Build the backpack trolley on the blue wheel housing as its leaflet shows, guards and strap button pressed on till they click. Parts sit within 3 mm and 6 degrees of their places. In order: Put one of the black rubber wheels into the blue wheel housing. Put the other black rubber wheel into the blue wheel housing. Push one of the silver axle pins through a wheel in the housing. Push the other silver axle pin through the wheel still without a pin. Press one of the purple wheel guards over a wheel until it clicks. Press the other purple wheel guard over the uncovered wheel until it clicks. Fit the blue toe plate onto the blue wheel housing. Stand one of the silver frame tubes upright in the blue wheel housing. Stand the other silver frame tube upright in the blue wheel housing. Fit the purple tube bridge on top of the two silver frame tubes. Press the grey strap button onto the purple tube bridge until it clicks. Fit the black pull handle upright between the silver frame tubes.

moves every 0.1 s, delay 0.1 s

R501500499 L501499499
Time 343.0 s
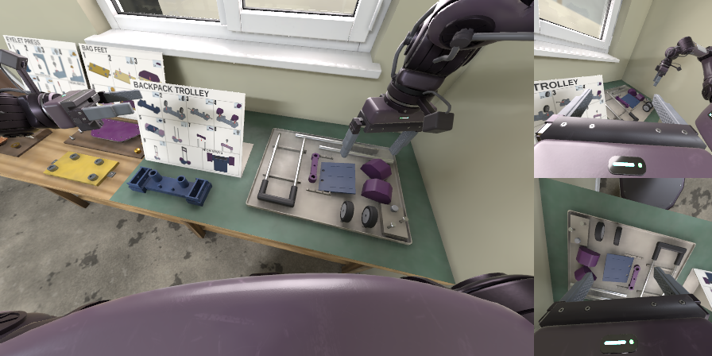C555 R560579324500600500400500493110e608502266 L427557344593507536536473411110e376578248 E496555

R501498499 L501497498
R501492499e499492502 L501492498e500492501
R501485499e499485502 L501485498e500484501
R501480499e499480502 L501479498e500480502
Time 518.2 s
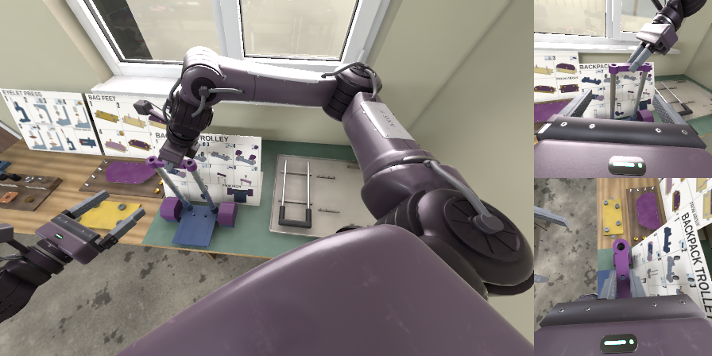C554 R431598334443582505509500600030e543549340 L413596303539522590592500460110e384548171 E470554

hold
hold
R505492500
R509484499
R513478500
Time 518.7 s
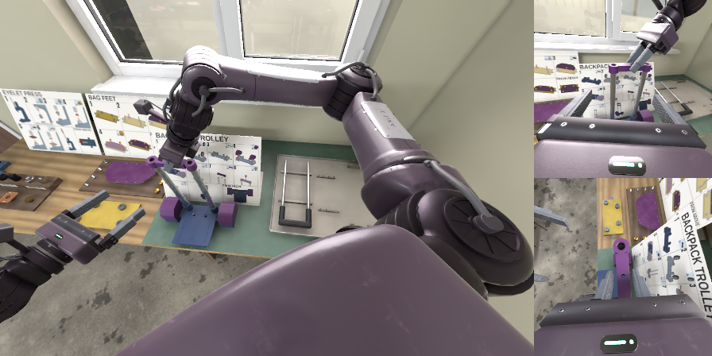C554 R432597334443582505509500600033e544549340 L413597303539522590592500460110e384548171 E470554

R518476504499501500500
R529485517498507500500
R540497530497512499500
R545503537495514499500
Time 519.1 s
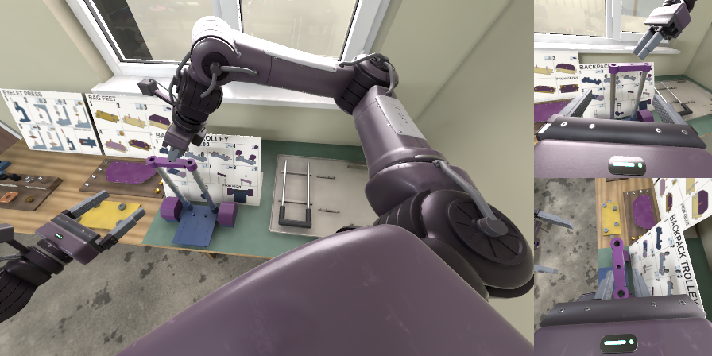C554 R440588337443582507514501599033e551545340 L413596303539522590592500460110e384548171 E470554

R547505538495515500500e540503493
R548506535496516500500
R549506532496516499500
R551508528496516499500
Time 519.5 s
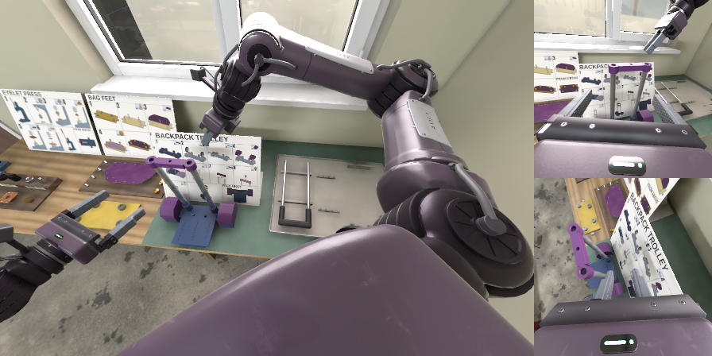C554 R459590353446583514536508593033e569547336 L413596303539522590592500460110e384548171 E470554

R552509526496517499500
R554510522496518499500
R556511519496518499500
R557512516496518499500
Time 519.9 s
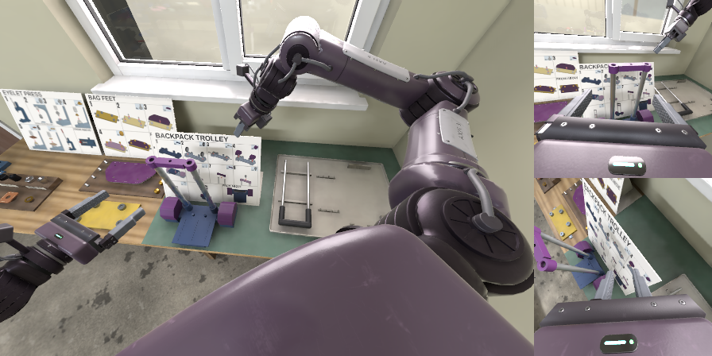C554 R482595365452585522559513580033e585549329 L413596303539522590592500460110e384548171 E470554

R557513514496519499500
R557514511497519499500
R557516508497519498500
R557516506497520498500
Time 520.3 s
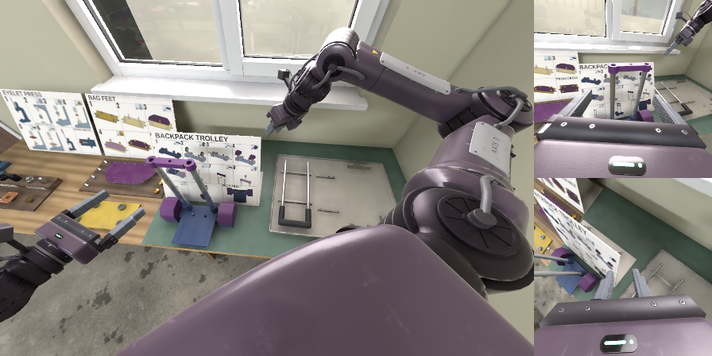C554 R507601372460587530579516559033e600550318 L413596303539522590592500460110e384548171 E470554

R557517504497521498500
R557519501497521498500
R557520499497520498500
R557521497498521498500e516497472
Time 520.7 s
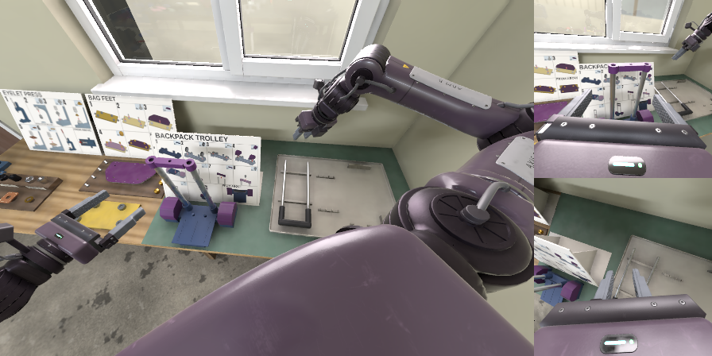C554 R532609374473589536594516531033e610549305 L413596303539522590592500460110e384548171 E470554

R557522495498522497500e514499474
R555522492499522497500e511498476
R554523490499522497500e509495477
R553525486500522496500e508496477
